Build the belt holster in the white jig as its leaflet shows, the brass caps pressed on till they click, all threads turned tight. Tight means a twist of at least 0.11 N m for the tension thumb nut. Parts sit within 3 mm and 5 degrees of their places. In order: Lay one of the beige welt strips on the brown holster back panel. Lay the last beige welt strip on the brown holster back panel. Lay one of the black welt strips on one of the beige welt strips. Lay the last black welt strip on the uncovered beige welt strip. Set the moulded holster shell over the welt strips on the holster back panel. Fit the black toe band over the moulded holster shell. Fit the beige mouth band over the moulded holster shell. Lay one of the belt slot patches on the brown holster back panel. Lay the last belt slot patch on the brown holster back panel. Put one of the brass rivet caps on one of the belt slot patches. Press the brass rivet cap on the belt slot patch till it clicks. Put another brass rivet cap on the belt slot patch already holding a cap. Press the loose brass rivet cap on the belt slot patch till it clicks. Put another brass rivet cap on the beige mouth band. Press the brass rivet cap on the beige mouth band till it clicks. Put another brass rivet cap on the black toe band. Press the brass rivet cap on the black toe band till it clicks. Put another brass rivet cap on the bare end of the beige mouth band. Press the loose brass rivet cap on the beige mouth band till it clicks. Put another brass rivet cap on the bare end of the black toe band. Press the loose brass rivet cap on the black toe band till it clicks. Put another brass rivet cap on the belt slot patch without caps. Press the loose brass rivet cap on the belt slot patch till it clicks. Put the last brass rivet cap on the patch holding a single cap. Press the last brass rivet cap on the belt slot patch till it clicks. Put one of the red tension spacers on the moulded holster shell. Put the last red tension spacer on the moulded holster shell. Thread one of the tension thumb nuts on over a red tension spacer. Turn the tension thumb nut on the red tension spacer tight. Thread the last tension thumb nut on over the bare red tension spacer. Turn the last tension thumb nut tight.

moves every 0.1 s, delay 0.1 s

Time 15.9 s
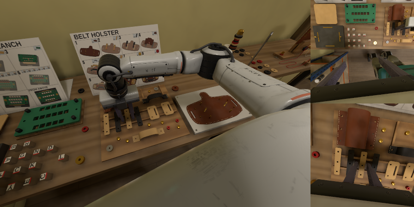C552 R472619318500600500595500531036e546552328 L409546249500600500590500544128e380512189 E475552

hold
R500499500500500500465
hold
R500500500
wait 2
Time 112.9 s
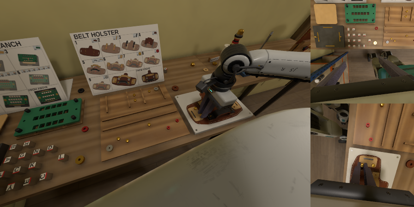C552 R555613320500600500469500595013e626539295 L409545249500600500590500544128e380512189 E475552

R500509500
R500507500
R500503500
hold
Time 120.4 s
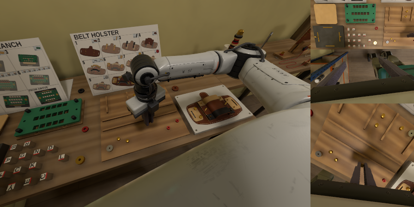C552 R496613311500600500575500566013e569552329 L409546249500600500590500544128e380512189 E475552

R525471510499484500500
R542485517500477500500
R552496522500472499500
R555500523500469499500
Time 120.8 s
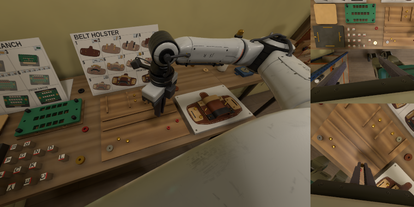C552 R507603316499600500559500581013e581546327 L409546249500600500590500544128e380512189 E475552

R555501523500467499500
R555500523500466499500
R556500523500467499500
R556500523500469500500
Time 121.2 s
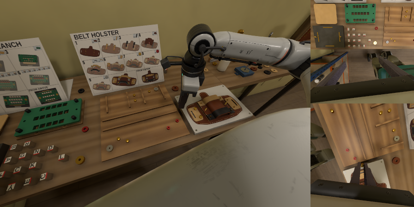C552 R534603328500600500508500600013e605544316 L409546249500600500590500544128e379512189 E475552

R552502521500473500500
R547505519500478499500
R536509515500486499500
R519514509501494499500
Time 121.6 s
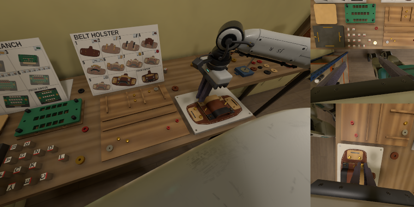C552 R556605337500600499472500596013e621541301 L409546249500600500590500544128e379512189 E475552

R507514503501498499500
R501509500
hold
hold
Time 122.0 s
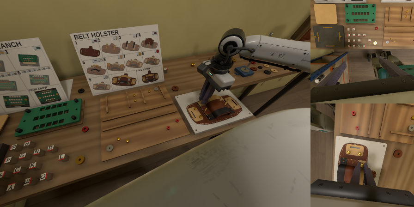C552 R559610338500600500469500595013e623540298 L409546249500600500590500544128e380512189 E475552

R499500500
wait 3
R500502500
R499504500
R499507500
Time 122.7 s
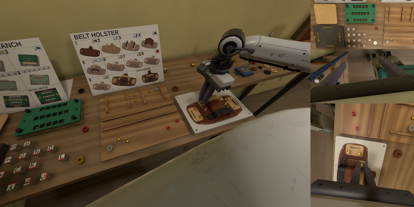C552 R559610338500600500469500595013e623541299 L409546249500600500590500544128e379512189 E475552

R500508500
R500506500
R500503500
R500502500
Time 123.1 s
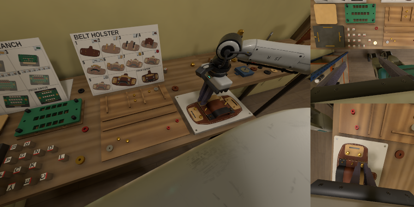C552 R559613338500600500469500595013e623541299 L409546249500600500590500544128e379512189 E475552

hold
hold
R500500500500500500510
hold
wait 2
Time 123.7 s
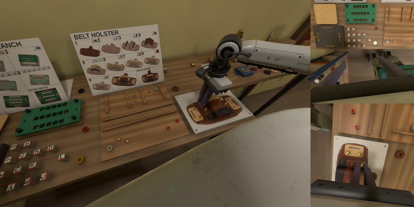C552 R559613338500600500469500595013e623541299 L409546249500600500590500544128e379512189 E475552

hold
hold
hold
R500498500
R499496501
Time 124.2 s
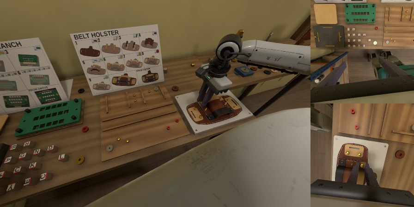C552 R559613338500600500469500595023e623541299 L409546249500600500590500544128e379512189 E475552

R498494504
R498494508
R498498509
R498503508
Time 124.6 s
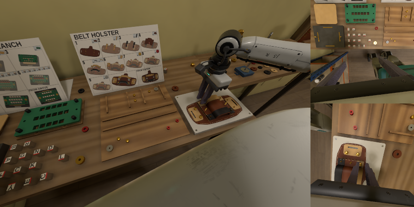C552 R558611340500600500469500595023e622541300 L409546249500600500590500544128e379512189 E475552

R499504505
hold
R500502500
R500502500
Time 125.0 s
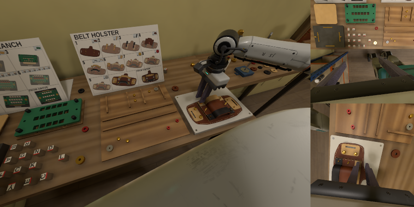C552 R558612342500600500469500595023e621542302 L409546249500600500590500544128e380512189 E475552

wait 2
R500504500
R500506500
R500509500
R500513500
R500514500
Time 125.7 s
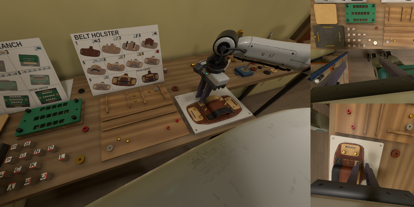C552 R558612343500600500469500595023e621542302 L409546249500600500590500544128e380512189 E475552

R500514500
hold
hold
R500509500
R500503500
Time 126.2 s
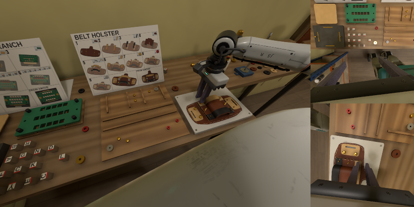C552 R558612343501600499469501595023e620542303 L409546249500600500590500544128e380512189 E475552

R498491501
R493478503
R476477508e484496519
R459485514
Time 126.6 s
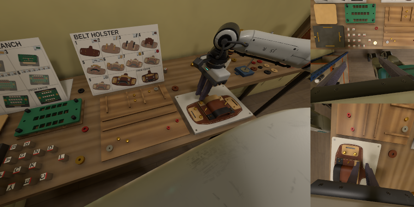C552 R555606343500600500469500595023e620542303 L409546249500600500590500544128e379512189 E475552

R447493519
R441498521
R439500521
R439500521
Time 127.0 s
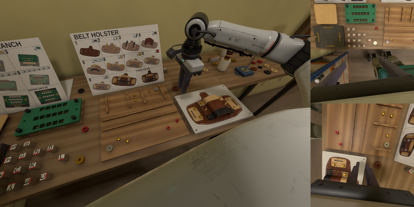C552 R531603351501600499469501595023e602543318 L409546249500600500590500544128e379512189 E475552

R439500521
R440502522
R444508520501500501500
R452514517
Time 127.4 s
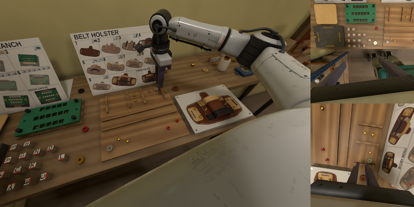C552 R505604360501600499469501595023e576544329 L409546249500600500590500544128e380512189 E475552

R472520511
R490522505
R499516502
R501508501
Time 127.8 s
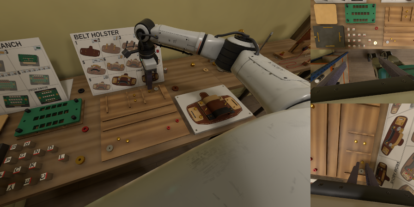C552 R494612363500600500469501595023e561547330 L409546249500600500590500544128e379512189 E475552

R501503500
hold
hold
hold
hold
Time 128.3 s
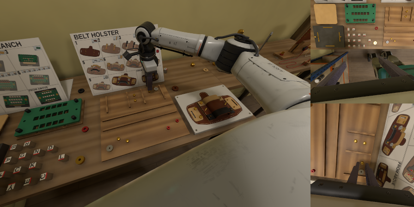C552 R494613363500600500469500595023e562548330 L409546249500600500590500544128e379512189 E475552

R500502500
R500505500
R500510501
R500513501
R500514500
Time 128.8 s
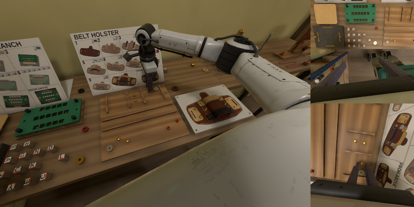C552 R494615364500600500469500595023e561549330 L409546249500600500590500544128e379512189 E475552

R500512500
R500507500
R500503500
hold
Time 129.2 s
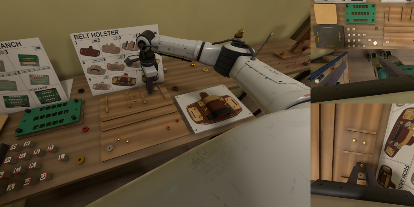C552 R494620364500600500469500595023e561551329 L409546249500600500590500544128e379512189 E475552

R500501500
hold
hold
R500500500500500500477
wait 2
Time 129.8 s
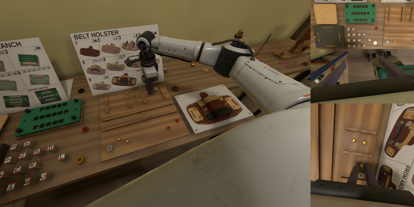C552 R494621364500600500469500595023e561551329 L409546249500600500590500544128e379512189 E475552

hold
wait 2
R500499500
R500496500
R500491500
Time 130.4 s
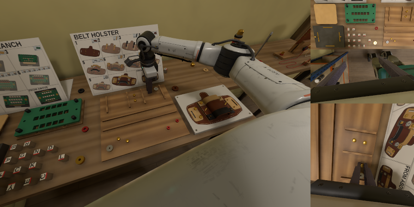C552 R494620364500600500469500595013e561551329 L409546249500600500590500544128e379512189 E475552

R500482500
R502473499
R508467495
R517466489
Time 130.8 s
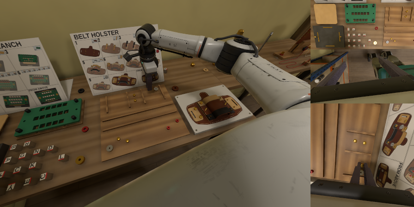C552 R494615364500600500469500595013e562548330 L409546249500600500590500544128e380512189 E475552

R532478479
R545492472
R551500467
R552501467
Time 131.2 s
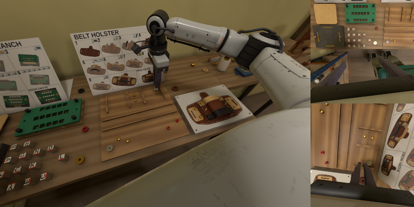C552 R505603357500600501469499595013e578545328 L409546249500600500590500544128e380512189 E475552

R552501466
R552501466
R552501467
R551501467
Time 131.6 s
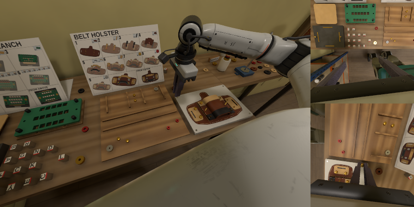C552 R530603341500600501469499595013e602544318 L409546249500600500590500544128e379512189 E475552

R551501467
R551501467
R547503469
R541507473
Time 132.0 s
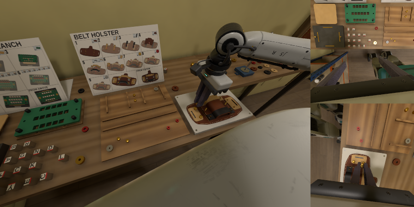C552 R553603327500600501469499595013e623540299 L409546249500600500590500544128e379512189 E475552

R526512483
R511515493
R503512498
R501506500
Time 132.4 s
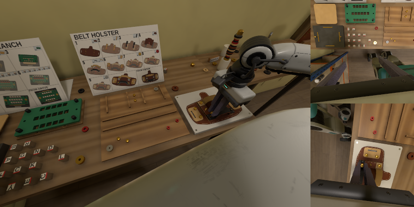C552 R565608319500600500469500595013e631535284 L409546249500600500590500544128e379512189 E475552

hold
hold
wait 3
R500502500
R500504500
